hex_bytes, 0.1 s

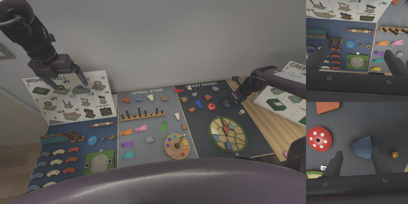R 492 649 436, -8 99 14, 90 1 44, 56. L -338 359 327, 0 100 0, 99 0 14, 110. Base. Head -8 56. Camera 704, 0 83 56, 100 0 0

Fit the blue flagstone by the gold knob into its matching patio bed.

82782A80F8188047847ED800800800800800800000800800800800800
